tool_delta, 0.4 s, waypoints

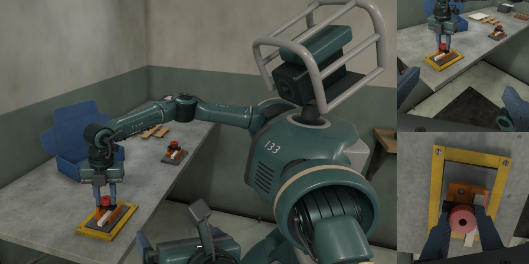R -254 514 662, 0 100 0, 99 0 10, 32. L -26 348 363, -39 34 86, 92 14 36, 110. Base. Camera 585, 1 39 92, 100 -4 0

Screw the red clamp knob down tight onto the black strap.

R500500500500500502516 L500500500
